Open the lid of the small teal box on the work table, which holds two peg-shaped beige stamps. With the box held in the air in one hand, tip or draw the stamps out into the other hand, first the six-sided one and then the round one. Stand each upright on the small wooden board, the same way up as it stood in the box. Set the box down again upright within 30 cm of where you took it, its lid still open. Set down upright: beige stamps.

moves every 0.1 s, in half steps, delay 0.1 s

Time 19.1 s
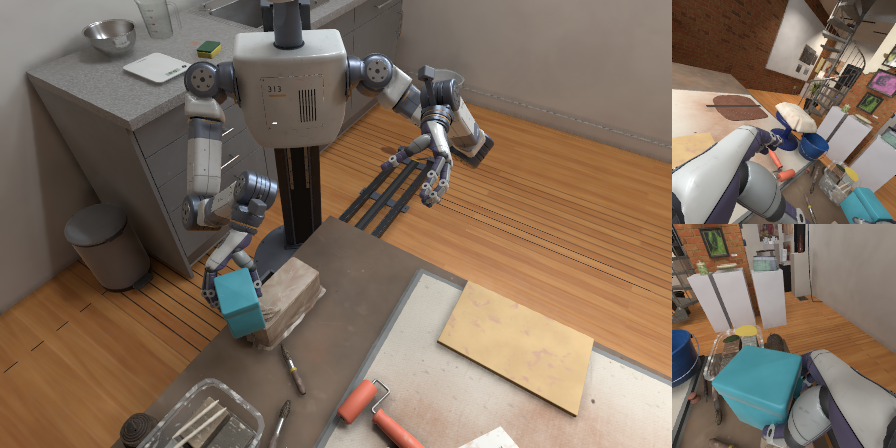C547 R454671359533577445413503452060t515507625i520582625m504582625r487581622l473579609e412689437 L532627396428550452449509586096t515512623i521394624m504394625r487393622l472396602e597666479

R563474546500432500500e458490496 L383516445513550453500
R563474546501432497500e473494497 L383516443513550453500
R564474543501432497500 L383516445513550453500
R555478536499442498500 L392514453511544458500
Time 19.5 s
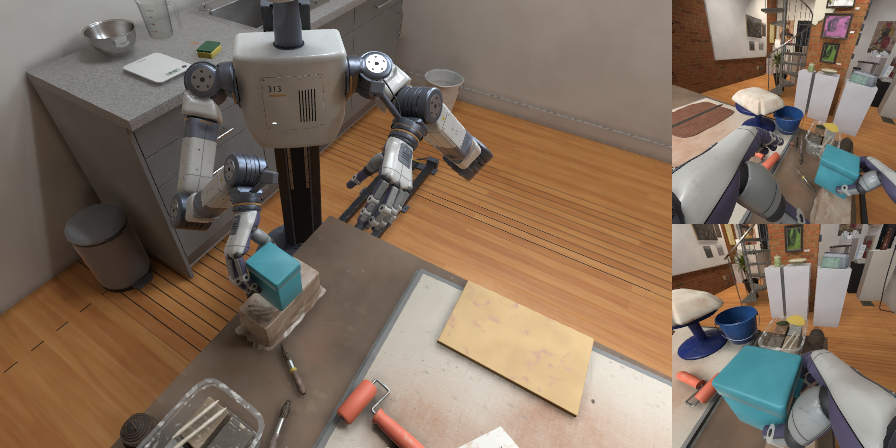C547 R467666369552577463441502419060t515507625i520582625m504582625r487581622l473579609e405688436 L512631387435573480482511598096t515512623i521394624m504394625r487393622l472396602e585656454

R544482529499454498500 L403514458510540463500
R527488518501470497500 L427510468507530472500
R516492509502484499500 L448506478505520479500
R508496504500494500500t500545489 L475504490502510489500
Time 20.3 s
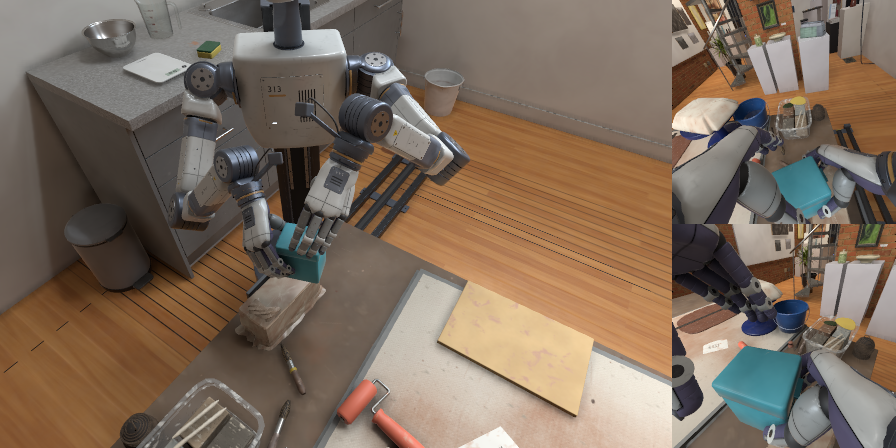C547 R479662378563577489480502402060t514507625i520582625m504582625r487581622l473579609e404687435 L487636377464593509522500597096t515512623i521394624m504394625r487393622l472396602e563642435

hold
Li501500500r500505501
R500498500 Lm501500500r500528499l501515506
Li502500500m502500500r501560478l505546502
Lr502557452l507562477
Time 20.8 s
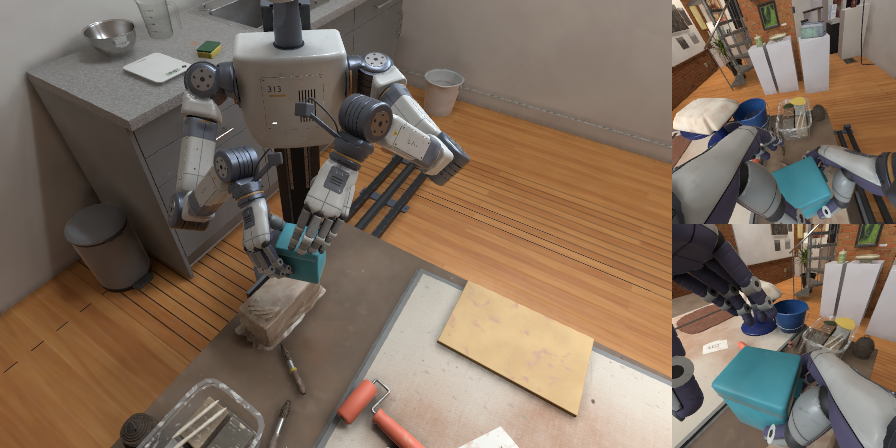C547 R479662378563577489480502402060t514507625i520582625m504582625r487581622l473579609e404687435 L487636376464593508522500598096t515512623i522394624m505394625r487414622l473406607e563642435

Lr505531448l505545454
Ll503516459
Ll501501482
Ll501499494
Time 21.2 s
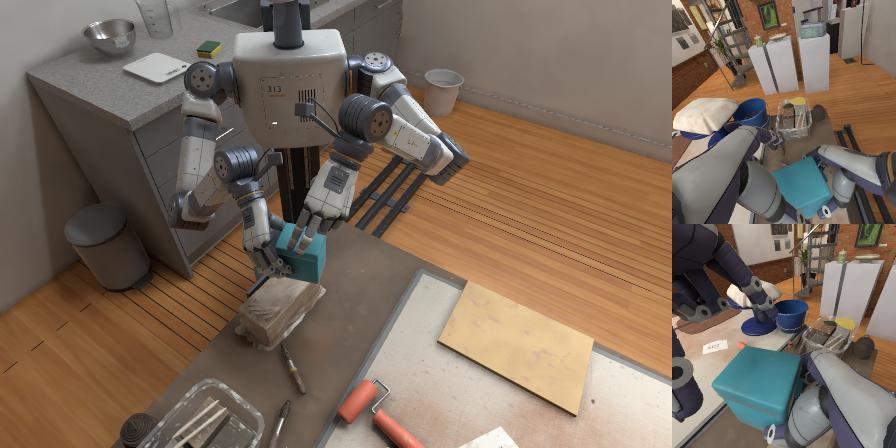C547 R479662378563577489480502402060t514507625i520582625m504582625r487581622l473579609e404687435 L487636376464593508522500598096t515512623i523394624m506394625r490460567l478462563e563642435

L498504501501500502500t500491501i500508501m500509500
Rt503545489 L492512503501500504500t500489501m500511500
L486522503503500508500t500493501i501507501m500505500l500500499
L476536504506500511500t500498500i501501500m500501500
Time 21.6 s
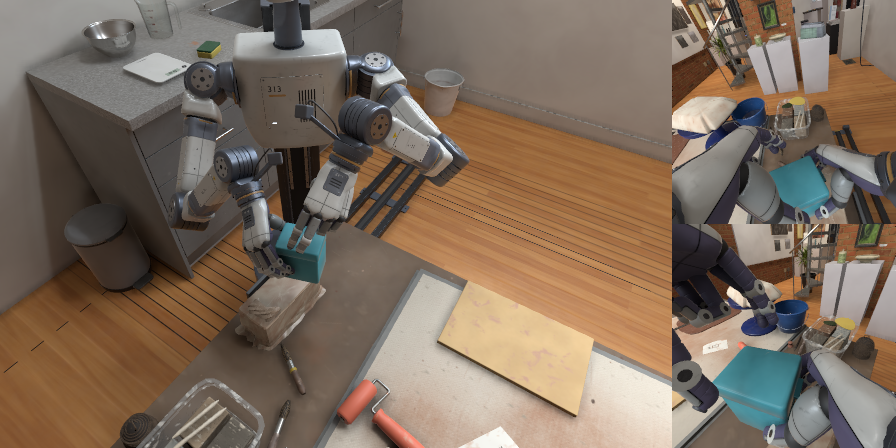C547 R479662378563577489480502402060t514507625i520582625m504582625r487581622l473579609e404687435 L486637377462592509522500598088t515504624i523402625m506401625r490460566l479461560e563643435

L472544504506500513500t500491501i500505501m500504500r500500498l500500498
L476544504t500497500i500501500m500501500r499500500l500500499
L484536503501500504500t500491501i500504500m500505500r500500499l500500499
L491526503t500504499i500499499m501500500r500500501l500500501
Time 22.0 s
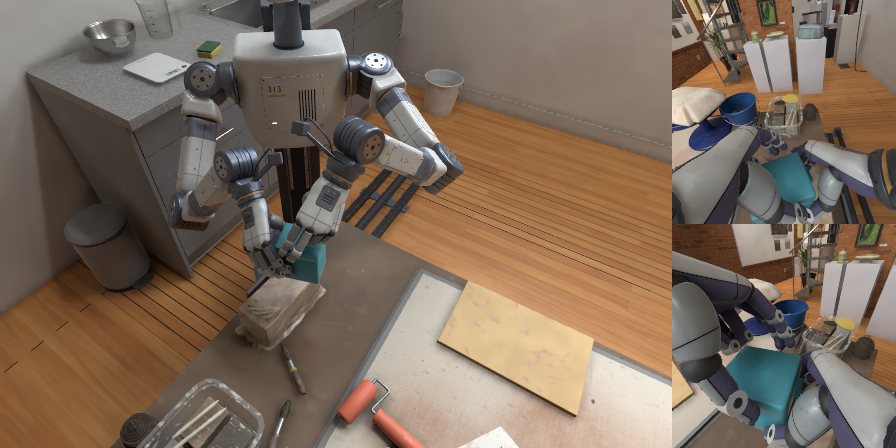C547 R479662378563577489480502402060t514507624i520582625m504582625r487581622l473579609e404687435 L481646377456589512522498597078t515498625i524405626m506405625r490460565l478461559e562650436

L496516501t500494500i500506500m500509500
Lt500492499i500511500m500512500
L500502500t500490500i500512500m500512500
Lt500503500i500510500m500502500
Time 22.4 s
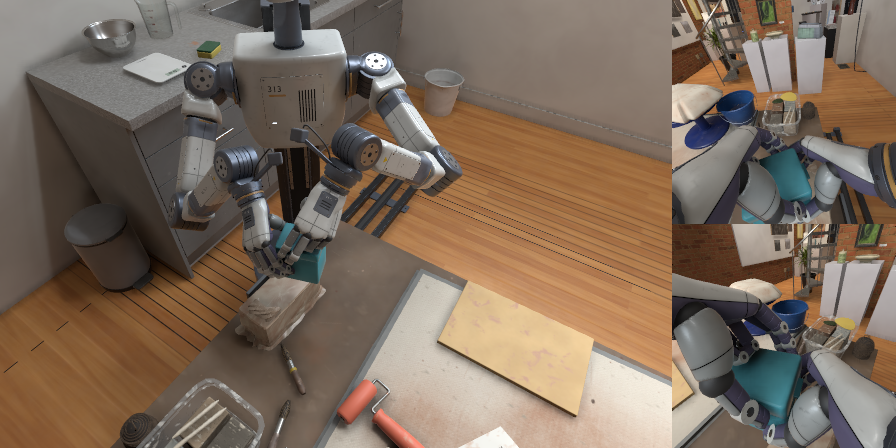C547 R479662378563577489480502402060t514507624i520582625m504582625r487581622l473579609e404687435 L480649378456589512522498597065t515494624i524414626m506414626r490460566l478461560e562653437

Lt500487500i499503500m500506499r500500499l501500499
Lt502468496i499511499m500514497r500500497l501500497
Lt504452488i498519498m499521495
Li498521497m499522494r500500497l501500497
L500498500t504453487i498523497m499524494r500500497l501499497
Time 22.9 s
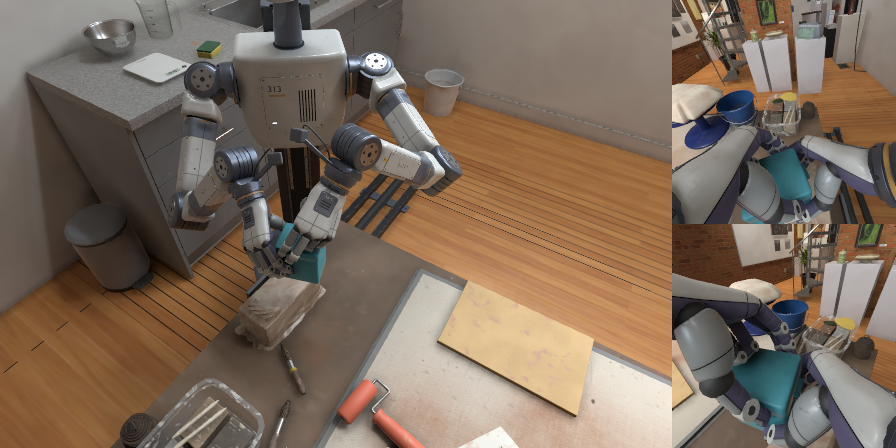C547 R479662378563577489480502402060t514507624i520582625m504582625r487581622l473579609e404687435 L480649378456589512522498597062t515492625i524415626m506415625r490460564l479461557e562653437

L502490499r500500497
L504482499501498502500r500500497l500500498
L506476498501498504500r500500497l500500498
L509472497501500508500
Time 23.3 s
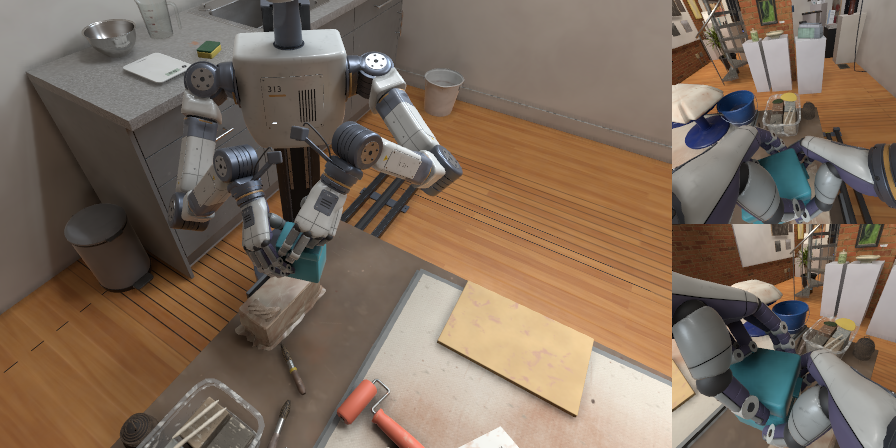C547 R479661378564576489480502402060t515507624i521582625m504582625r488581622l473579609e405686435 L480648378455589513522497597061t515491625i523415626m505415625r490460560l479460554e562652437

L515468495502500518500t505456488i499522497m500524494r500499498l500499498
L525472493505498528500t504457489i499521497m500523494
L532480493508498535500t503459490l500499499
L537480491508498540500t501474496i499513499m500514497
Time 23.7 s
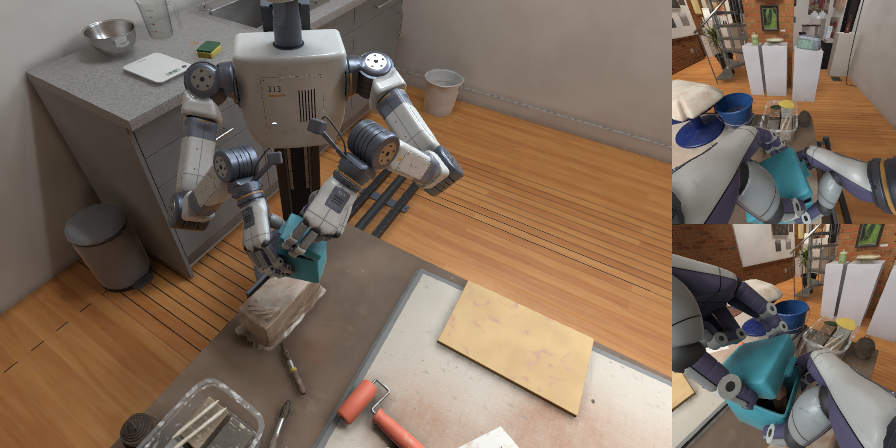C547 R479662378564576489480502402060t515507625i521582625m504582625r488581622l473579609e404687435 L483642377442580515522498597061t515491625i524415625m506415626r491459557l479460552e564654438

L541482490509498544500t500495500i500502500m500502500
L544486491511498545500t499500500i500499500m500499500l500501501
L544492491510498541500
L544496491508498535500t500490500i500503501m500504499r499501509l500502508
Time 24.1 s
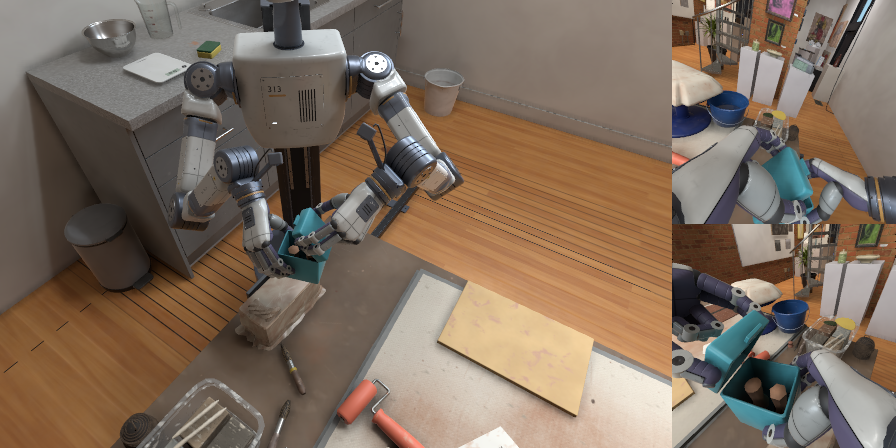C547 R479662378563577489480502402060t515507624i520582625m504582625r488581621l473579609e404687435 L489637375422560519522498597065t516493625i524413625m506413626r491459557l479459552e567662443

L544502491506500530500t501476497i499511500m500511498r499500507l501501506
L542506492505500526500t502461492i499519499m500519496r500499502l501499502
L535508492505500520500t504451485i498526496m499526493r500500497l501499497
L530510494505498513500t503454486m499525493r500500497
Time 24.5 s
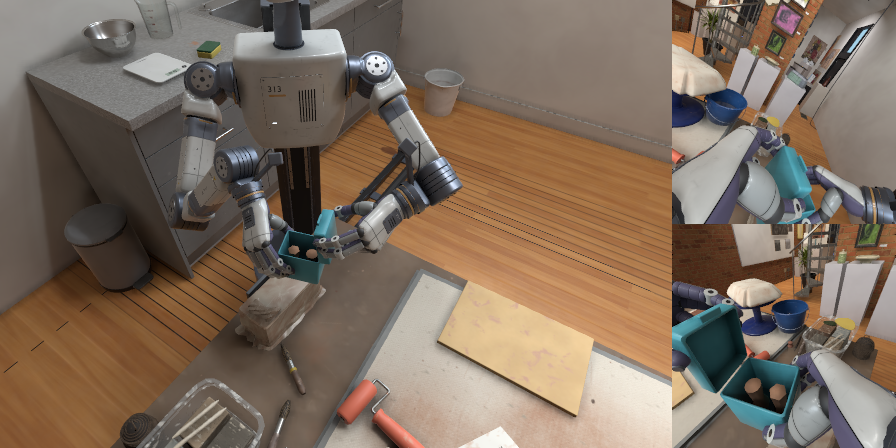C547 R479662378563577489480502402060t515507624i520582625m504582625r488581621l473579609e404687435 L499637373410538521522498598062t516490625i524413626m507413626r490459563l479460557e569670448

L523508494503498509500t502457488i498524497m499523494r500500497l500500498
L516506497500500506500t501473495i499514499m500514497r500500499
Lt500495500i500502500m500502500r500500501l500500501
L504502499t500502500i500498500m500498500
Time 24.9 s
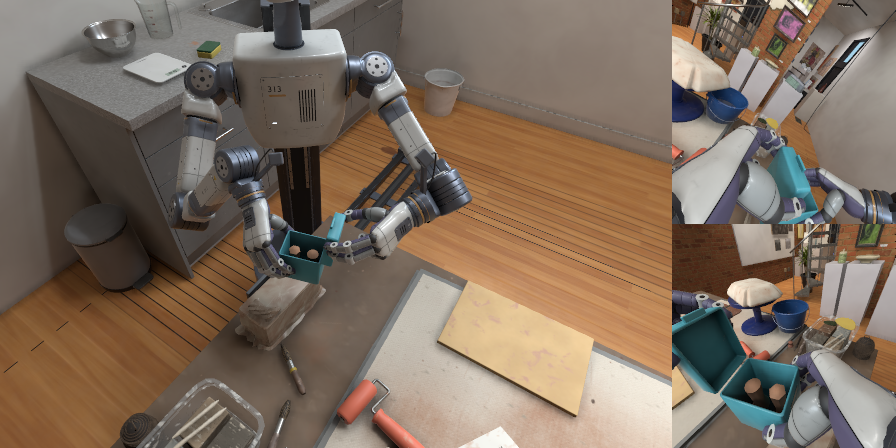C547 R479662378563577489480502402060t515507624i520582625m504582625r488581621l473579609e405687435 L502638373407531521522498598062t517490625i524413625m506413626r490459560l479460554e569673451

Lt500503500i500497500m500496500
Lt499509500i500493501m500493500r500500501l500500501
Lt499511499i500490500m500491499r500500502l500500502
Lt499508500i500495500m500496499l501501502
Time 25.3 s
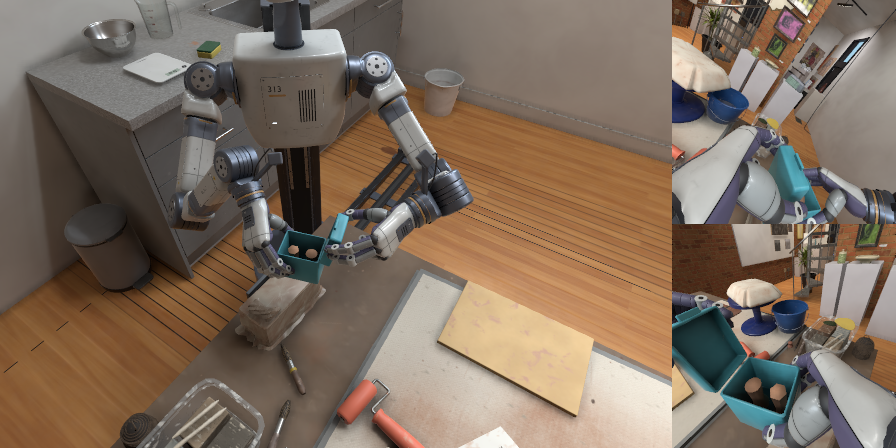C547 R479662378563577489480502402060t515507624i520582625m504582625r487581621l473579609e404687435 L503638372408532521522498598076t516497625i524406626m507407626r490459562l478460556e569673451

Lt499503500i500501500r500500502l501501502
Li500502500r500500502l500500502
Lt500499500r500500502
Lr500500502
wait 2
L504492501
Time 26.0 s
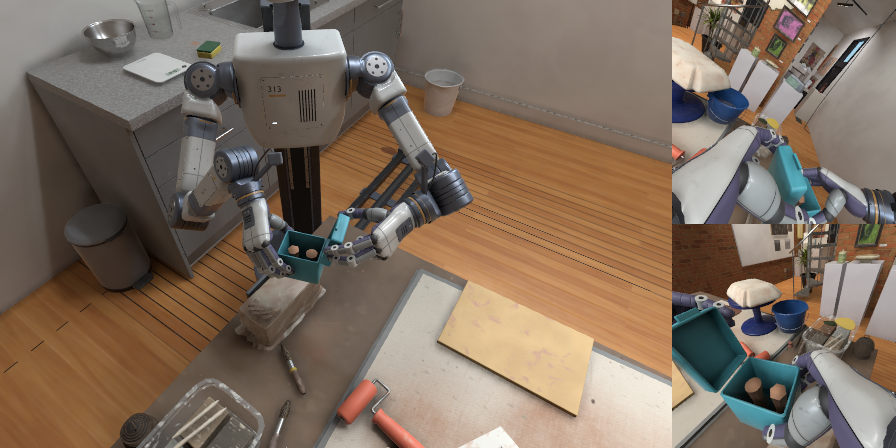C547 R479662378563577489480502402060t515507624i520582625m504582625r487581621l473579609e404687435 L503638372408532521522498598083t515502624i524405625m507404625r490460566l478461559e569673451

R500498500499500503500 L510482499
R504496499494502508500 L523470498491498499500
R508492497488504513500 L535462503480498496500t500494500i500506500m500506500
R513488495477508519500 L546458511459496491500t500488500i500512500m500512500
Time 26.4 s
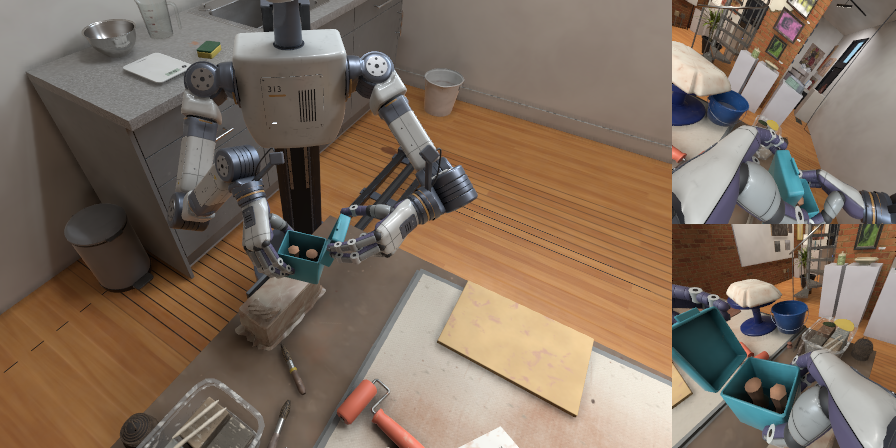C547 R479662378562577488480501402060t515507624i520582625m504582625r487581621l473579609e405686434 L504636372408532521522498598083t515502624i524405625m507404625r490460566l478461559e570671450

R519484493468510524500 L549460519443494488500t500489500i500511500m500512500
R521484495462512524500 L538468531436492486500t500489500i500511500m500512500
R523484492459512523500 L525474540433492485500t500490500i500512500m500512500
R523486492460512520500e507488489 L512484547431492486500t500490500i500510500m500510500
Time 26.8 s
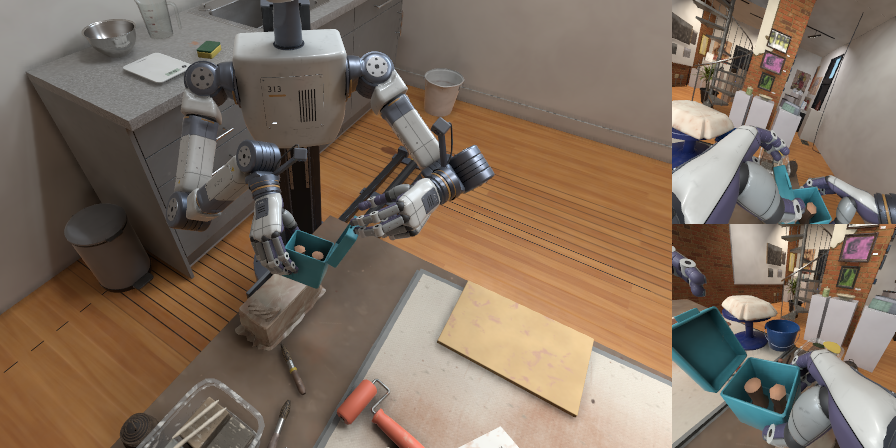C547 R482659375547582467474476406060t515507624i520582625m504582625r487581621l473579609e407683431 L514627375410544502519534592056t515489625i524418626m507418625r490460566l478461559e574672454

R523486492462512518500e509488488 L504496547431492486500t500492500m500505500
R521488493464512517500e511490490 L497516541434494487500t500497500m500502500
R520490491465512516500e514492491 L492532532437494488500t500501500i500502500m500501500
R522488490464512519500e516488490 L490546525437494488500t500496499i499504499m500504499r500500499
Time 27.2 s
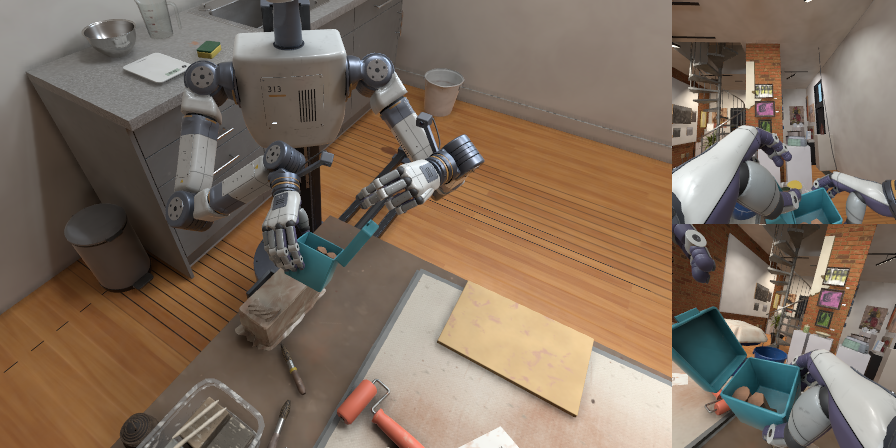C547 R486656373532574441472448419060t515507624i520582625m504582625r487581621l473579609e409681429 L516627383416548474520572567037t515479625i524428626m506427625r490460566l478461559e574683464

R523490492465512521500t501546489r500492499 L486554520433494485500t500498500i499500500m500501500r500501500
R523488492463512521500 L486558513431494486500t500499500i500499500
R523490492463512521500 L487558505431492486500
R524490490463512521500 L494556487438492488500m500499500
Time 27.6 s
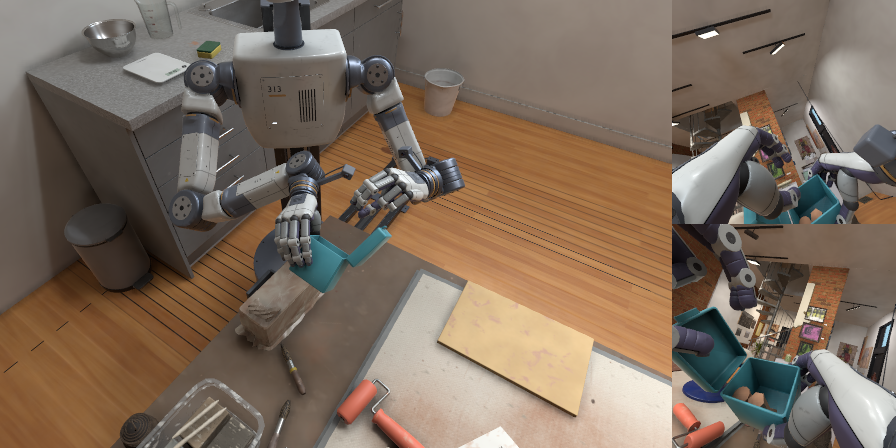C547 R490654370515560421475425438060t514507624i520582625m504582625r487581621l473579609e412678427 L514636387422537450525592528034t515478624i523429625m506429625r490460566l478461559e563697474

R522490490465512521500 L502552474449494488500r500499500
R520492491468512518500 L503546467468498492500e470506492
R517494494473510514500 L499536466483498495500e499496490
R511496496480506509500 L495526472e507494491
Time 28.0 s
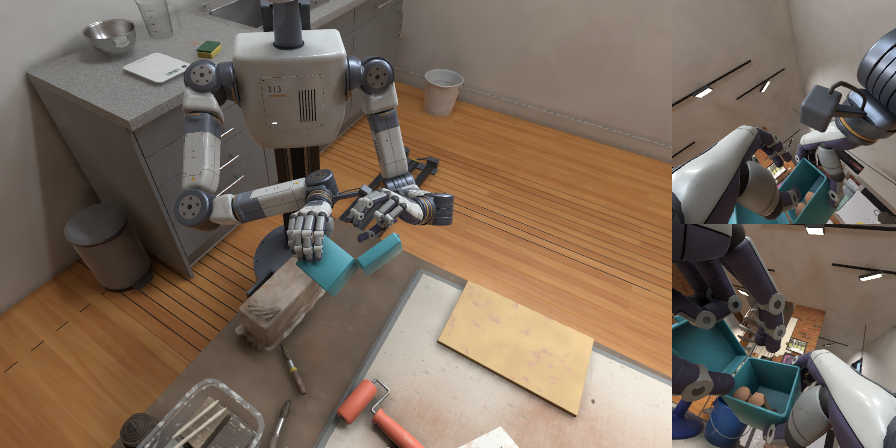C547 R494651368500539408483409461060t514507624i520582625m504582625r487581621l473579609e417676426 L514647382426521436531595495035t515478624i524428625m507428625r490460566l478461559e550703476

L494516483
R500498500496500501500 L495506491
hold
hold
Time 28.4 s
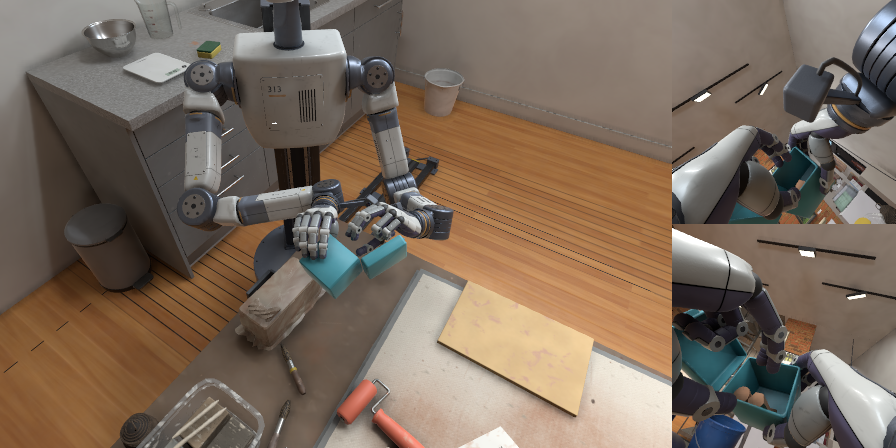C547 R495650367496530405486405470060t514507624i520582625m504582625r487581621l473579609e418675425 L512651378427520435532594493035t515478624i524428625m507428625r490460566l478461559e550703475

hold
L493502492499494496500t500499500i500501500m500501500
R500500500 L486506484495490493500e504498501
L477508476496490495500e508496497
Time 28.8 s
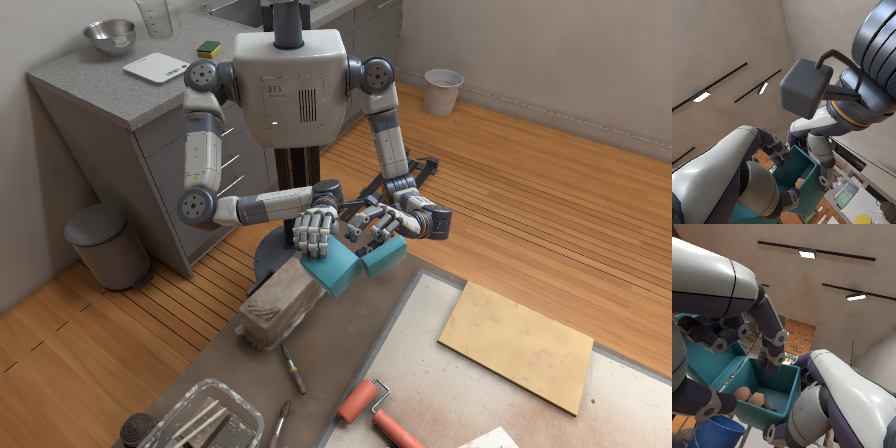C547 R496650367496530405487405471060t514507624i520582625m504582625r487581621l473579609e418675425 L512651377429521433534594493034t515478624i524429625m506429625r490460566l478461559e550703475

L474512473497492497500e499496492
L471514472e487496486
L469514473t500499500e490494482
L474512475t500495499i500502499m500502499r500500499e499492485
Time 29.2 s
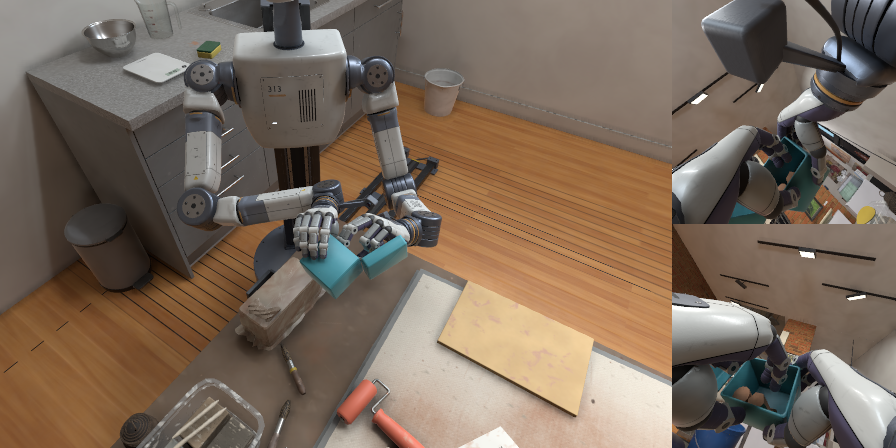C547 R496650367496530405487405471060t514507624i520582625m504582625r487581621l473579609e419675425 L506653371432521429536593493033t515477624i524429625m506429625r490460566l478461559e550702473

L481510481t499500500i500499500m499500500r499500500e504494488
L490506489t500496500i500502500m500502500e508494493
L494504494t500493499i500503500m500503500r500500497l501500497e509496497
Lt501491498i499505499m500505499
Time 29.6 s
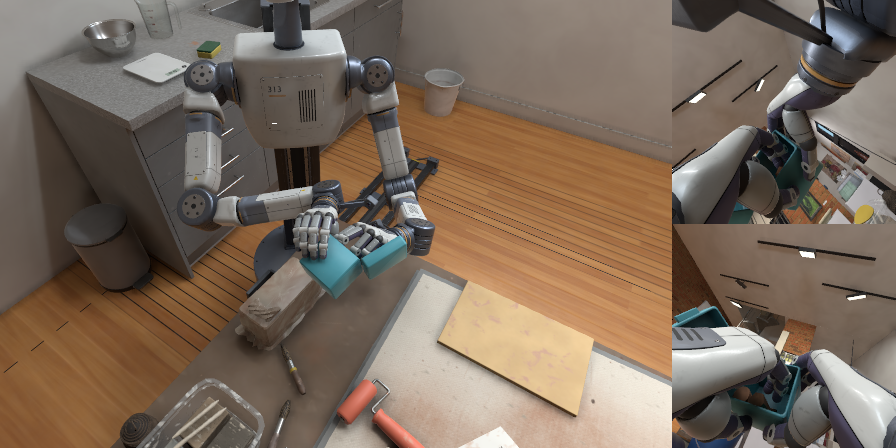C547 R496650367496530405487405470060t514507624i520582625m504582625r487581621l473579609e418675425 L503655367432521429536593493029t515474624i524431625m506431625r490460566l478461559e550701470

Lt500503500i500499500m500499500r500500501l500500501
L498498501m500498501r500500502l500500502
Lt500503501i501509501m500509501r500500502l500500502
Lr500500501
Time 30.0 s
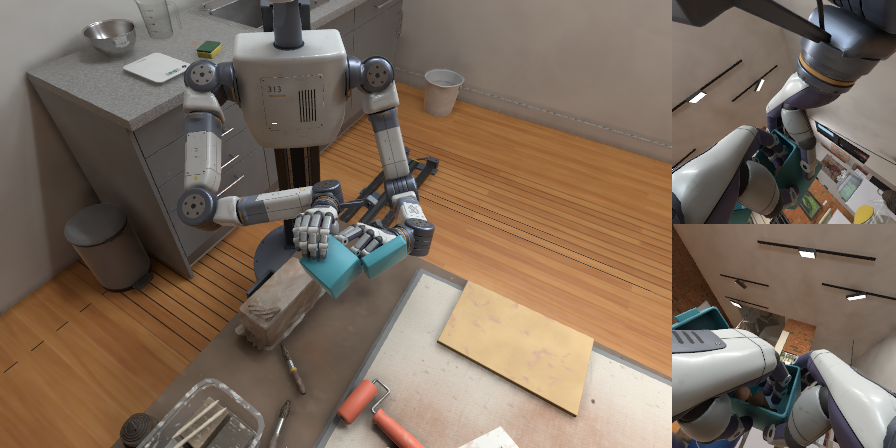C547 R496650367496530405487405470060t514507624i520582625m504582625r487581621l473579609e418675425 L502655367432521429536593493028t515474624i523432625m506431625r490460565l478461559e551700470

Lt500498500i500503500m500502499
Lt500491499i499499499m500500499r500500499l500500499
Lt501487498i499500499m500502498r500500497l501500497
Lt501487498i499502499
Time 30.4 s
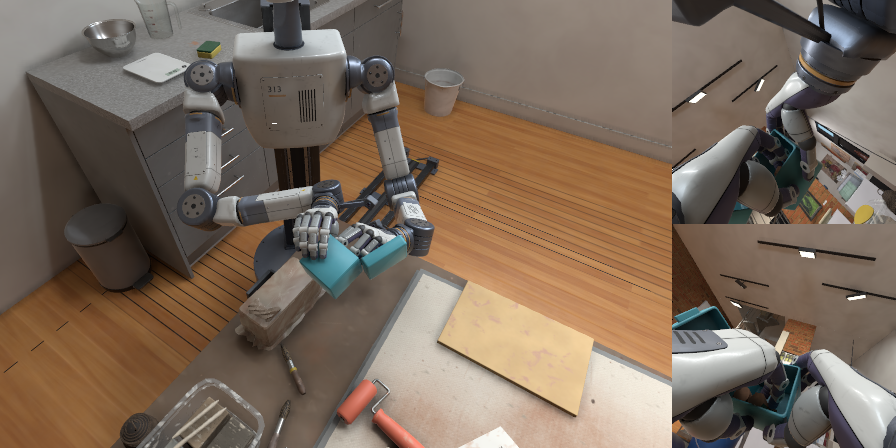C547 R496650367496530405487405471060t514507624i520582625m504582625r487581621l473579609e418675425 L502655367432521429536593493020t515473624i524438625m506438625r490460565l478461559e551700470

Lt501489497i500503499m500505498r500500497l501499497
Lt500489497m500506498r500500497
Lr500500497l500500498
Lr500500497l500500498
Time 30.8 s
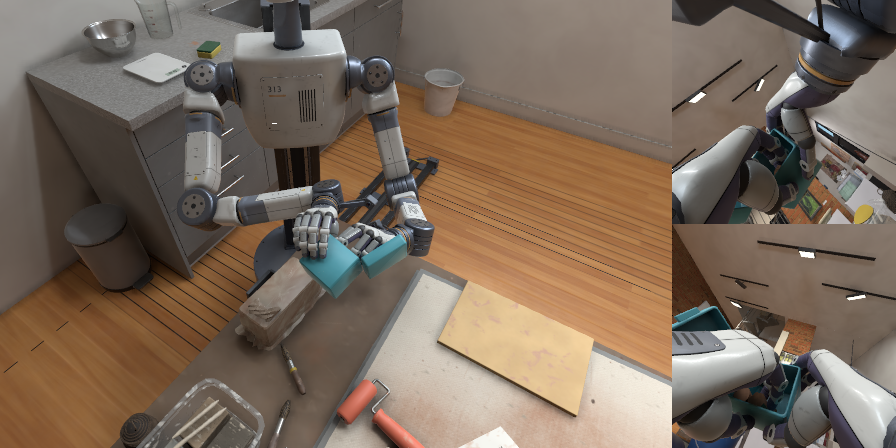C547 R496650367496530405487405471060t514507624i520582625m504582625r487581621l473579609e418675425 L502655367433521429536593493017t515471624i524439625m507438625r490460561l479460555e551700470

Lr500499497l500500498
Lr500499497l500499498
Ll500499498
Lr500499498
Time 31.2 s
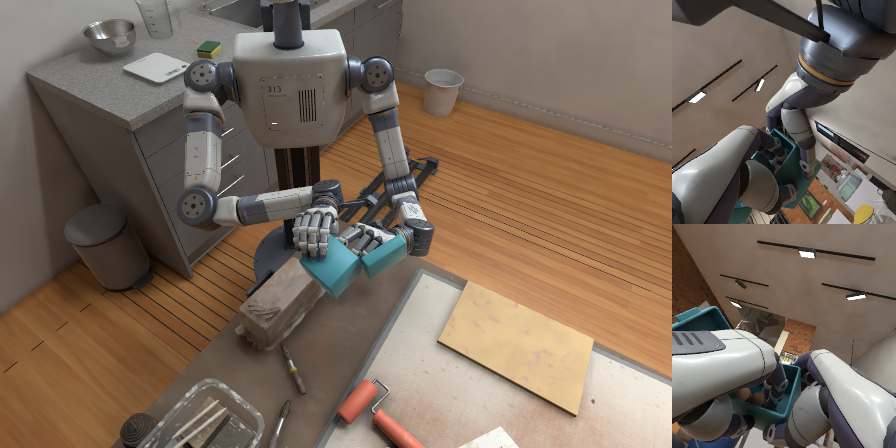C547 R496650367496530405487405471060t514507624i520582625m504582625r487581621l473579609e418675425 L502655367433521429536593493017t515471624i524440625m507438625r490459557l478459552e551700470

Ll500499499
Lr500499499l500499499
Lr499498499
hold
hold
hold
hold
hold
hold
hold
Li499501500
hold
hold
Li500502499
hold
hold
hold
hold
hold
Li500501500
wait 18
L504496505
L508494510
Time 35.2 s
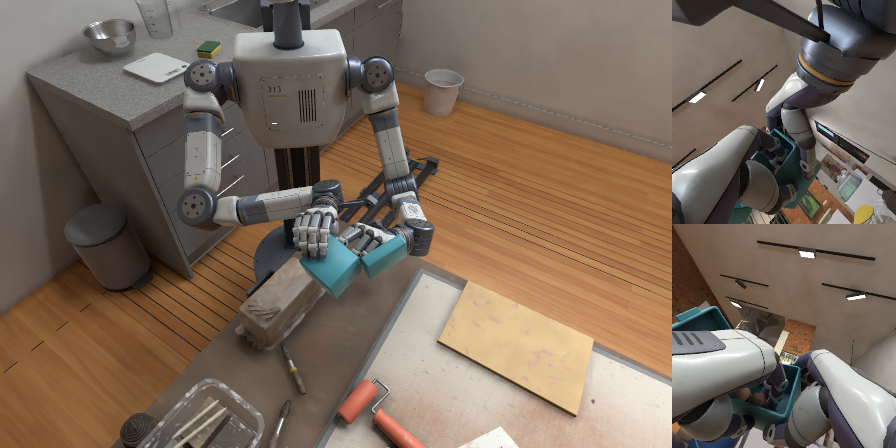C547 R496650367496530405487405471060t514507624i520582625m504582625r487581621l473579609e418675425 L502655367432521429536593493017t515471624i524439625m507438625r490457556l478458551e551700470

L513492514
L517490519
L523490524
L523490524
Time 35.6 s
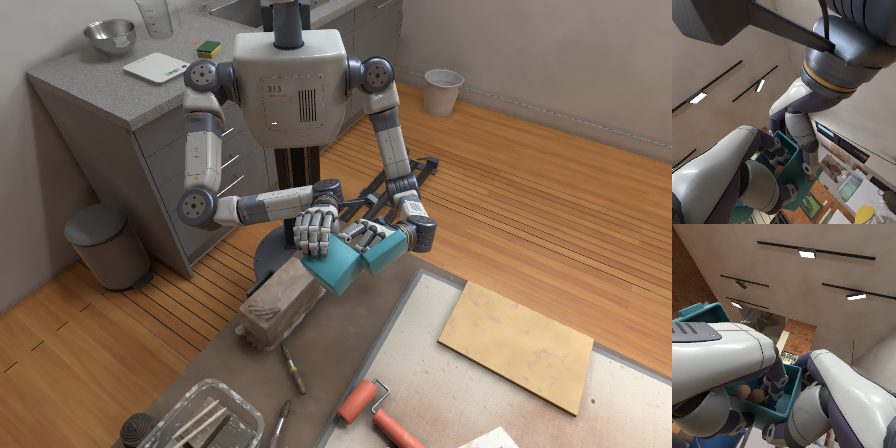C547 R496650367497530405486405470060t515507625i520582625m504582625r487581622l473579609e419675425 L504654369432521429536593493017t516471625i524440625m507438625r490457556l478458551e553701472

L520490521m499506497
L517492517
L513492514i499501499
Rt499546488i501475495m501485496 L513490514m500505498
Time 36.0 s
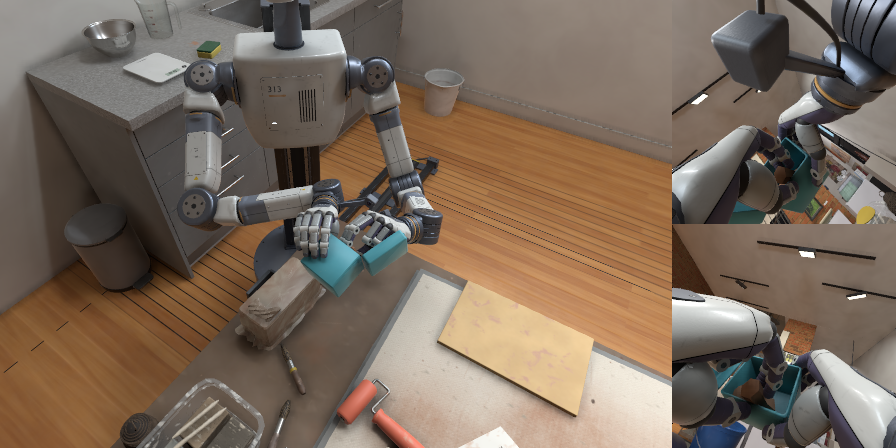C547 R496650367497530405486405470060t515507625i520582625m504581625r487581622l473579609e419675425 L508653373432521429536593493016t516470624i524440624m506439625r490457556l478458551e556701475

L514488516i500501500
L517486519t499493498i500502500m500506498
L525478529
L538472542503498497500
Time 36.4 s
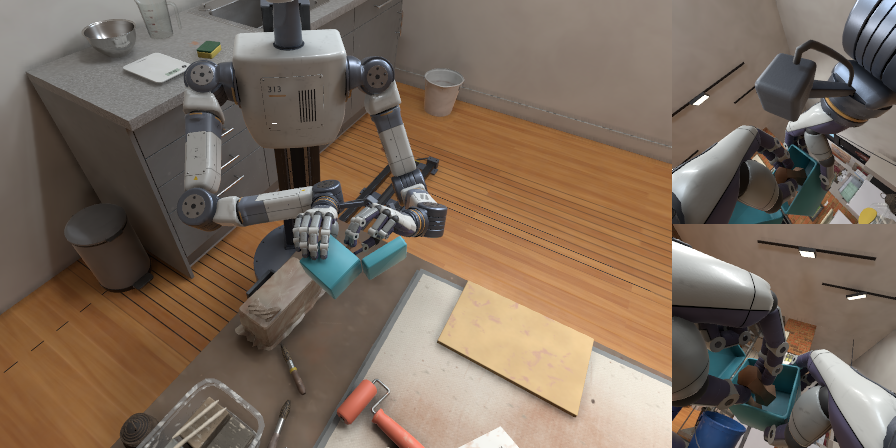C547 R496650367496530405487405470060t513507624i522581625m504582625r487582621l473579609e418675425 L511650377433521429537593493012t516467624i523441624m506439625r490457556l478458551e558701477

Rt503546489 L550464559516494490500e596468551
L561460572530488483500e638436568
L568468567541484477500e655402573
L572484549544482474500e641380565
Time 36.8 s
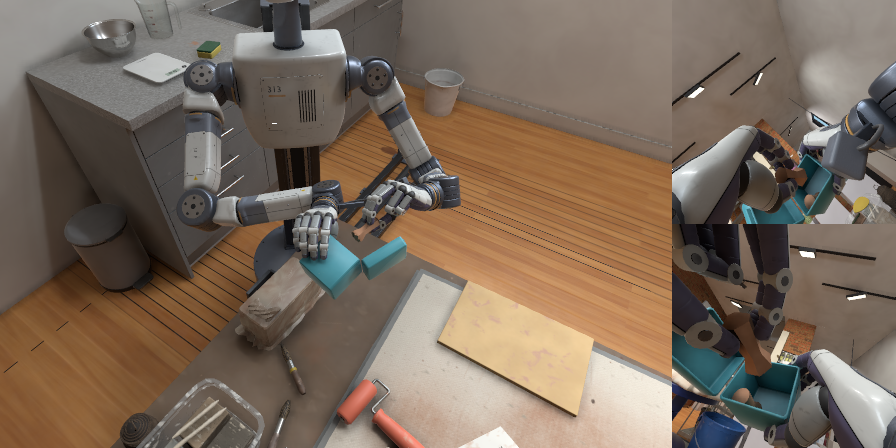C547 R496650367496530405487405470060t513507624i522581625m504582625r487582621l473579609e418675425 L522644388438534429543590505012t516467624i523441624m506439625r490457556l478458551e577694487

L579510515546482473500
Rt504546489 L590530484546482475500t498493498
L600544465548482475500
L605548461548480473500
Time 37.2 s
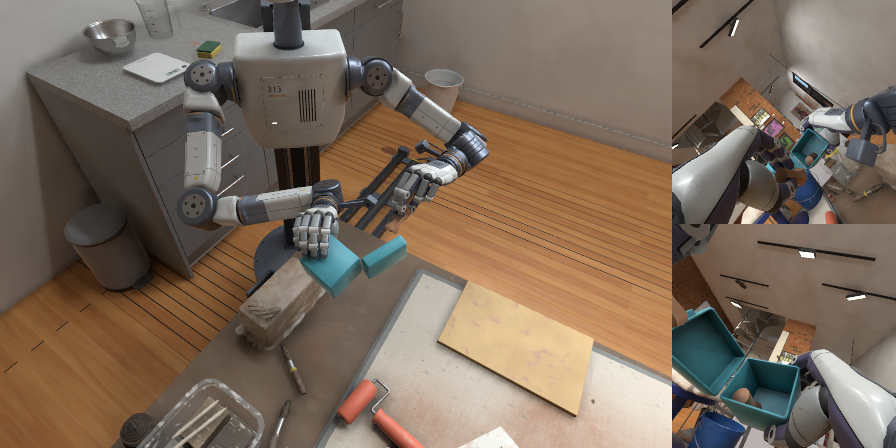C547 R496650367496530405487405471060t513507624i522581625m504582625r487582621l473579609e418675425 L536645394453562437555576534012t516467624i523441624m506439625r490457556l478458551e600671497

L605550461548480473500
L605550461549480470500
L599550463548480473500
Rt504546489 L597548462546480473500
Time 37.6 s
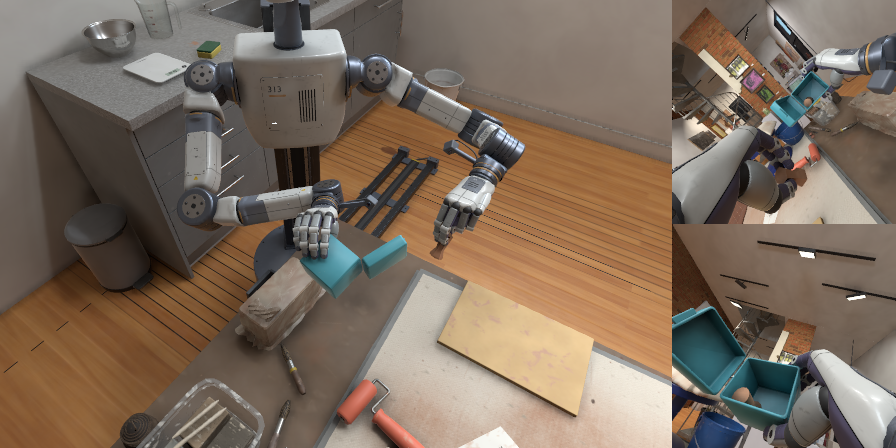C547 R496650367496530405487405471060t514507624i522581625m504581625r487581621l473579609e419675425 L561657386478590462560543567012t515467624i523442624m506439625r490457556l478458551e605659491

L598550459545480472500
L598552459545482472500
L587562465540484475500
L569570472533486480500
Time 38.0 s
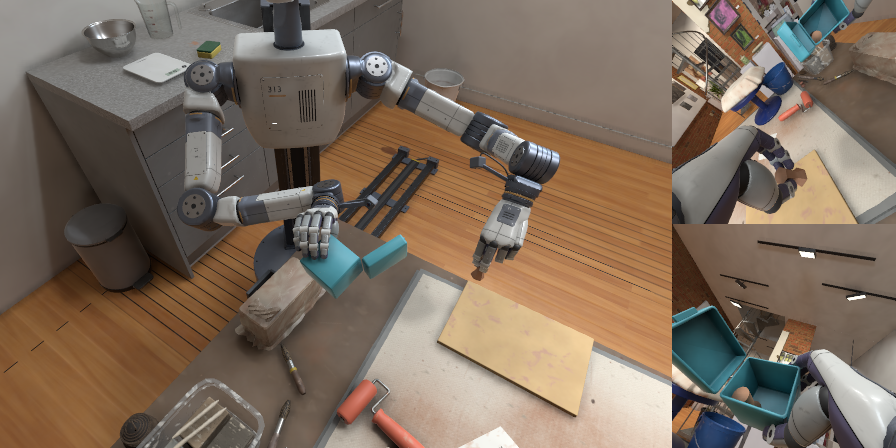C547 R496650367496530405487405471060t515507624i522581625m504581625r487581621l473579609e419675425 L583668379500600492554507584012t515467624i523442624m506439625r490457556l478458551e601653476

L539582484519492487500
L514586493506498494500
L502578499
L497558499
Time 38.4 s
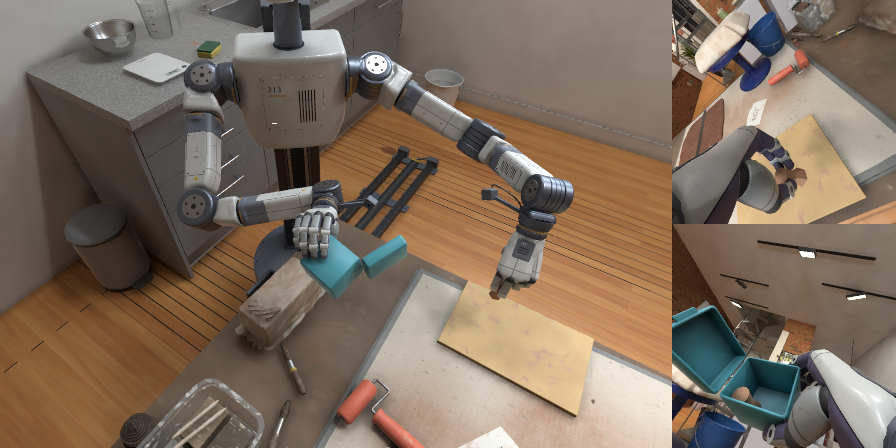C547 R496650367496530405487405470060t515507624i522581625m504581625r487581621l473579609e419675425 L593685376509599509548488587012t515467624i523442624m506439625r490457556l478458551e597654469

L497540499
L497526499
Rt504546489i498475496 L498514501
hold
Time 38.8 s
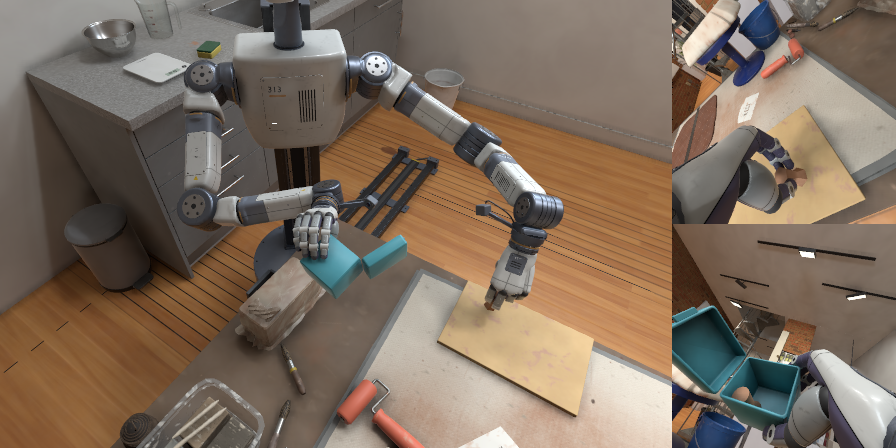C547 R496650367496530405487405470060t515507624i522581625m504581625r487581621l473579609e419675425 L593694375509599508548488587012t515467624i523442624m506439625r490457556l478458551e597658471

hold
Lt499494499i500502499m500507497
L500502500
L500506500
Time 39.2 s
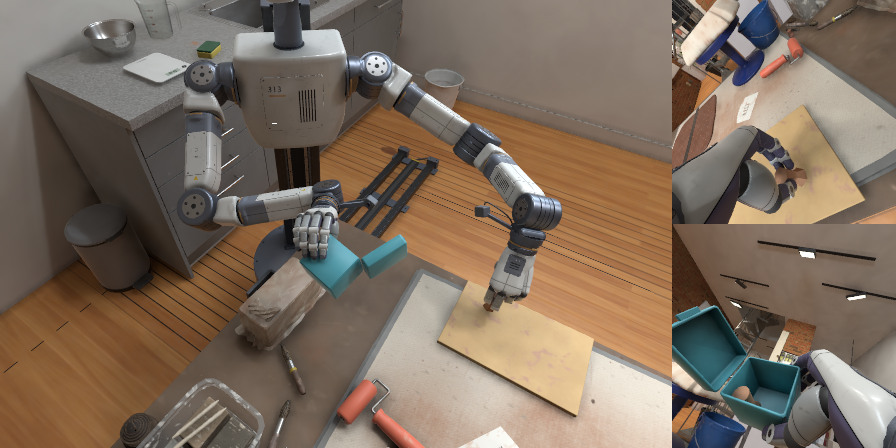C547 R496650367496530405487405470060t516507624i520581626m504581625r487581621l473579609e419675425 L593695375509599508548488587012t515468624i523442624m506439625r490457556l478458551e597658471

L500510500
L500510500
L500510500
L500510500t500492498m500507497
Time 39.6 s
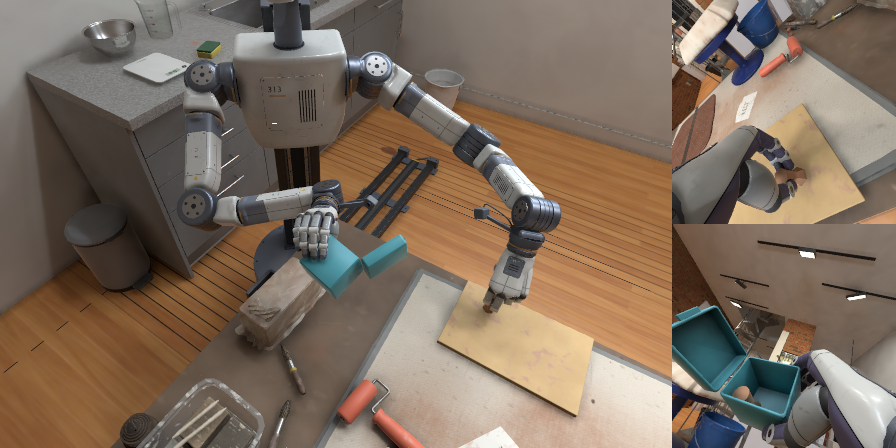C547 R496650367496530405487405470060t516507624i520581626m504581625r487581621l473579609e419675425 L593696375509599508548489587012t515468624i523443624m506439625r490457556l478458551e596659471

L501510502
L500500500
hold
hold
